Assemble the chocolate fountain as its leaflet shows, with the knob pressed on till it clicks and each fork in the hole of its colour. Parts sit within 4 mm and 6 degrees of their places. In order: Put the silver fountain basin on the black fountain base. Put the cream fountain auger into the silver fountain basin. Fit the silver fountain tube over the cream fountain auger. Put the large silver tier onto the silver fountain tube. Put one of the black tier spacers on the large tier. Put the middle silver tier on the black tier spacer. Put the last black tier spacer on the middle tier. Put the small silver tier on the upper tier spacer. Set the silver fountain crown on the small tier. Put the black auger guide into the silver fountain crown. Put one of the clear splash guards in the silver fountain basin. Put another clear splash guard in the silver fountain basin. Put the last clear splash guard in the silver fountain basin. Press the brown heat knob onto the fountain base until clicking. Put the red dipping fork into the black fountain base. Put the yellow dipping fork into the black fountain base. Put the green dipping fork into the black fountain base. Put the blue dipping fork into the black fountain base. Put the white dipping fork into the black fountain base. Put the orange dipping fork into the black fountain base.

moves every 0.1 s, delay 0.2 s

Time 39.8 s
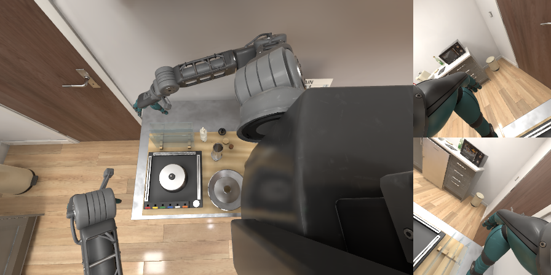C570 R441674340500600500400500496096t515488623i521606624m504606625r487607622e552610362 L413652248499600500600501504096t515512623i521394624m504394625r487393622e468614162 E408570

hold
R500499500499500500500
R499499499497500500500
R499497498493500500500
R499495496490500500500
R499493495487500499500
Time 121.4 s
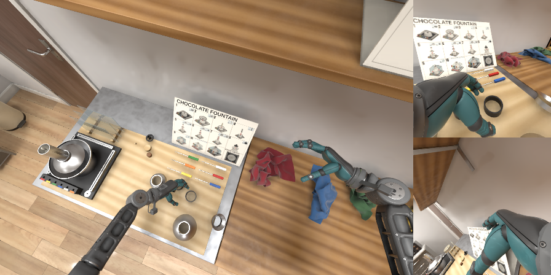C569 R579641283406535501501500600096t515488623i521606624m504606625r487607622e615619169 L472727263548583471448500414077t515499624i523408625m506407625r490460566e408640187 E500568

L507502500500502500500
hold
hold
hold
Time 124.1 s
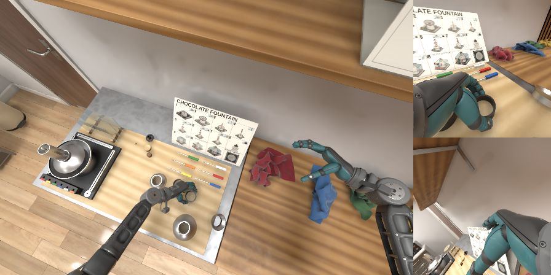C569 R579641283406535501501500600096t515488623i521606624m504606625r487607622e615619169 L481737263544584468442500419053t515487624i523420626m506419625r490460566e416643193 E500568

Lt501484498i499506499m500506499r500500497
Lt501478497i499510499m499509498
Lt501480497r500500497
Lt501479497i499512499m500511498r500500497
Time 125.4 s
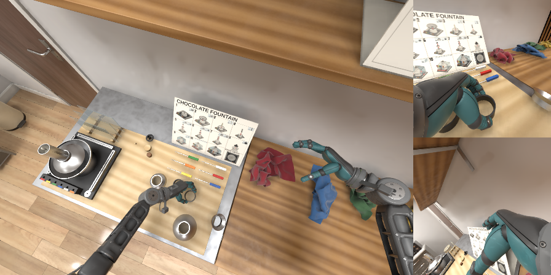C569 R579641283406535501501500600096t515488623i521606624m504606625r487607622e615619169 L479732263545584469444500417050t515486625i524421625m506421625r490459557e413642191 E500568

L457471511500487500500
L457471512500487499500
L457471513500486499500
L456472512500486500500
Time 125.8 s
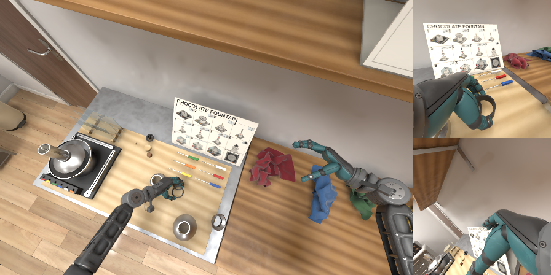C569 R579641283406535501501500600096t515488623i521606624m504606625r487607622e615619169 L463721268549584478459500409050t515486625i524421625m506421625r490458556e403636184 E500568

L456473512500486500500
L456473513500486500500
L456474513500486500500
L455475513500487500500
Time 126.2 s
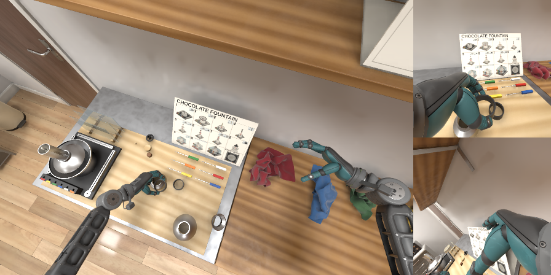C569 R579641283406535501501500600096t515488623i521606624m504606625r487607622e615619169 L442707274553584490481500402050t515486625i524421625m506421625r490458556e393627176 E500568

L455476512500487500500
L454477512501486500500
L454477512501486500500
L454477512500487500500
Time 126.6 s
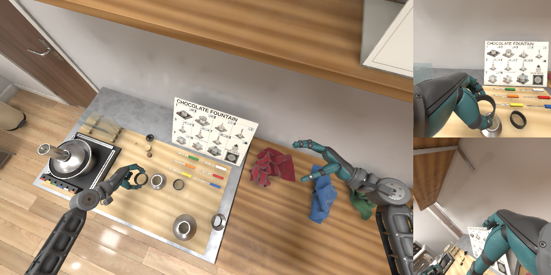C569 R579641283406535501501500600096t515488623i521606624m504606625r487607622e615619169 L424697280554584500499500400050t515486625i524421625m506421625r490458556e389623173 E500568

L455476512500487500500
L455475512500487500500
L456474511500487500500
L456473511500487500500
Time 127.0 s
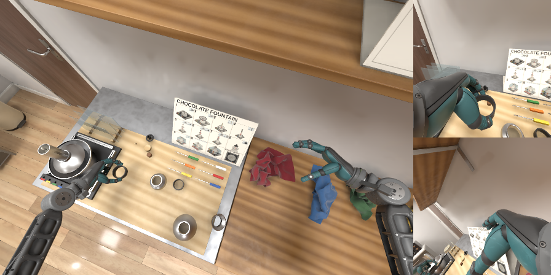C569 R579641283406535501501500600096t515488623i521606624m504606625r487607622e615619169 L402685286553584513522501402050t515486625i524421625m506421625r490458556e385618170 E500568

L456473511500486500500
L455475511500486500500
L454477512500486500500t502478496r500499499
L453480512500486501500
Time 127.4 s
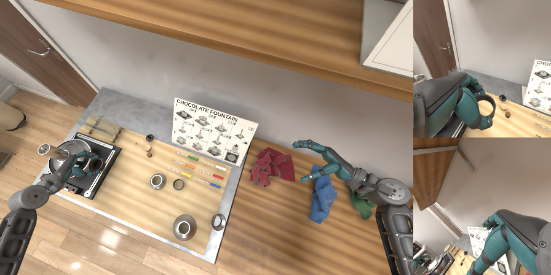C569 R579641283406535501501500600096t515488623i521606624m504606625r487607622e615619169 L385675291551583522539500408050t515486625i524421625m506421625r490458556e384616171 E500568

L451484513500486501500
L451488513500485500500
L450491513500485500500
L450493513500485501500
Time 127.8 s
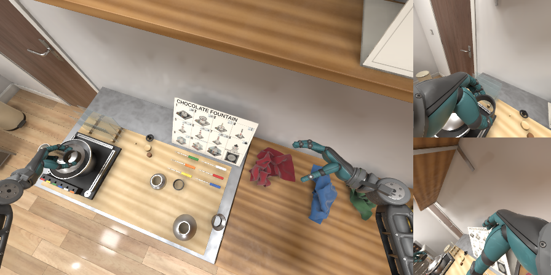C569 R579641283406535501501500600096t515488623i521606624m504606625r487607622e615619169 L364666297545584532557500418050t515486625i524421625m506421625r490457555e381615175 E500568

L450495513500485501500
L454498513500486500500
L465503509500489500500
L478507506500493501500
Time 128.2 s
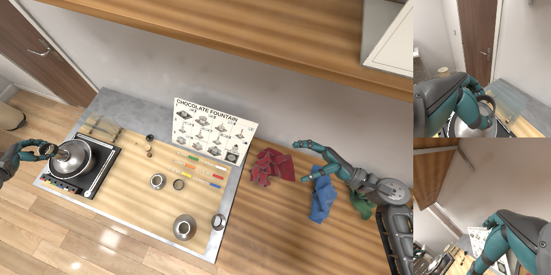C569 R579641283406535501501500600096t515488623i521606624m504606625r487607622e615619169 L342663303537583541574500433050t515486625i524421625m506421625r490457555e378616183 E500568

L491510502
L498510501
L500507500
hold
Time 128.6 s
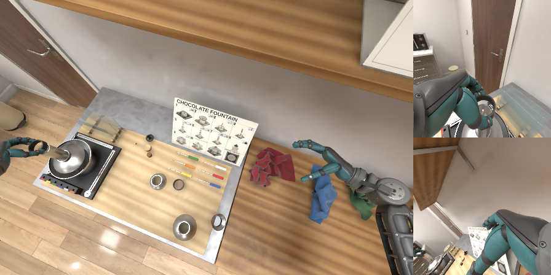C569 R579641283406535501501500600096t515488623i521606624m504606625r487607622e615619169 L331666306532583545581500442050t515486625i524421625m506421625r490457555e377617190 E500568

hold
hold
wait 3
L500501500499500500500
L499503500498500500500
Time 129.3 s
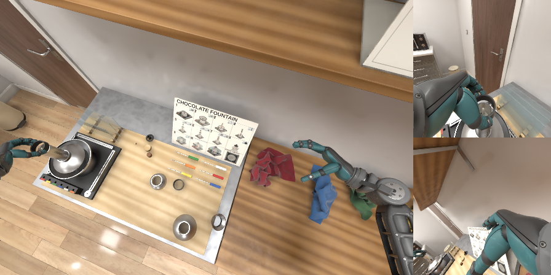C569 R579641283406535501501500600096t515488623i521606624m504606625r487607622e615619169 L331667306532583545581500442050t515486625i524421625m506421625r490457555e377617190 E500568

L499505501498500500500
L499507501498500501500
L500512500e499499503
L500517500
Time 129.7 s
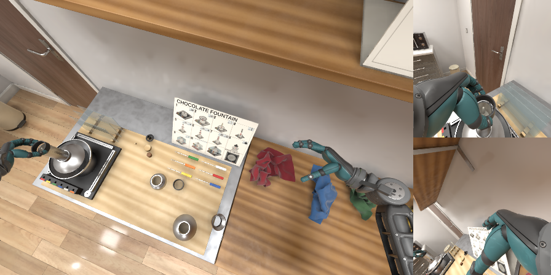C569 R579641283406535501501500600096t515488623i521606624m504606625r487607622e615619169 L331669306532585543581499442050t515486625i524421625m506421625r490457555e377617191 E500568

L500521500
L500525500
L500526500
L500526500
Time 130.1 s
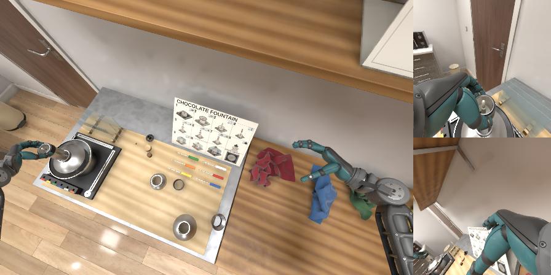C569 R580645282406535499499500600096t515488623i521606624m504606625r487607622e618623169 L332682302531585543582499443050t515486625i524421625m506421625r490457555e381622189 E500568

L500526500
L500525499
L500522499
L500518500
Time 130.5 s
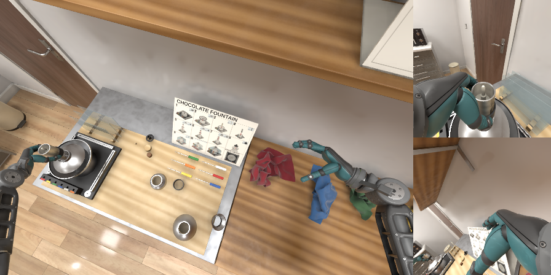C569 R580645282406535499499500600096t515488623i521606624m504606625r487607622e618623169 L332692302531585543582499443050t515486625i524421625m506421625r490457555e382625192 E500568

L499513500
L500508500
L500504500
L500501500
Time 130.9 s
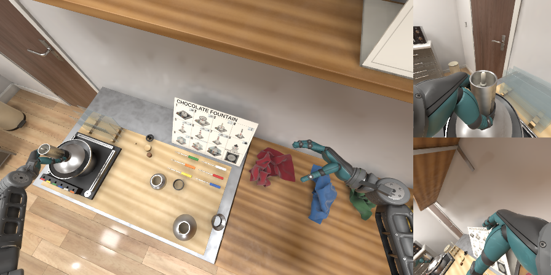C569 R580645282406535499499500600096t515488623i521606624m504606625r487607622e618623169 L332699302531585543582499443050t516486625i524421625m506421625r490457555e384627196 E500568

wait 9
L500501499t500489499i499505500m500505499
Lt500499500i500501500m500501500
Lt500502500i500498500m500498500
L501501500t500504500i500496500m500496500
Lt500510500i500490500m500489500r500501503
Lt499511500i500489500m500489500r500502506
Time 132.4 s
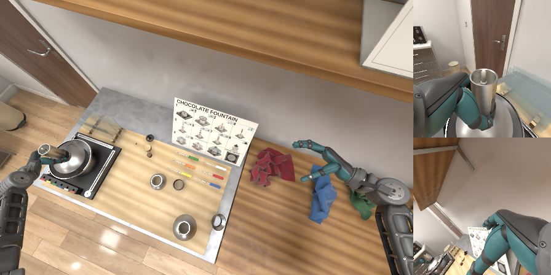C569 R580645282406535499499500600096t515488623i521606624m504606625r487607622e618623169 L332699301531585543582499443052t516487625i524420625m506420625r490457555e385628196 E500568

Lt499507500i500493500m500493500r500503507
Li500498500m500499500r500502506
Lr500501505
Lt500499500
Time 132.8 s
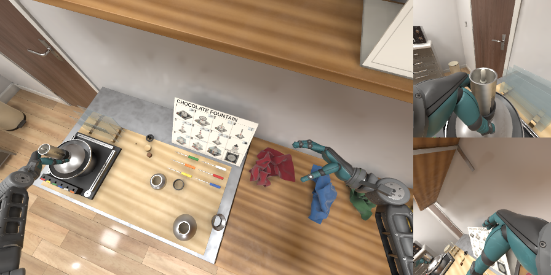C569 R580645282406535499499500600096t515488623i521606624m504606625r487607622e618623169 L332700301531585543582499443074t515497625i524409625m506409625r490459561e385628196 E500568

hold
hold
L500495500t500502500i500499500m500498500
L499490499
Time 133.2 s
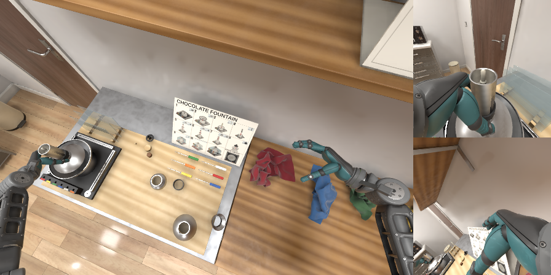C569 R580645282406535499499500600096t515488623i521606624m504606625r487607622e618623169 L332700302531585543582499443073t515497625i524409626m506410626r490460566e385628196 E500568

L494489492499503500500
L490491483499507500500
L488492473499512500500
L491494466499516500500
